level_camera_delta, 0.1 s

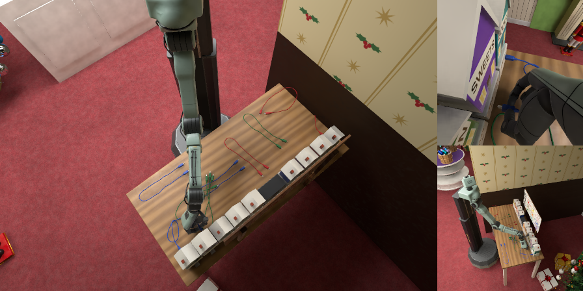R -150 1462 152, 43 89 -17, -84 33 -43, 0, tips 23 42 129, 27 68 131, 8 54 76, -13 52 68. Base. Camera 1485, -4 92 38, 100 4 0

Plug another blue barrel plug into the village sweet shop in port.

R505499496509500497501t502517491i501483489m500500500r500500500 B500500500
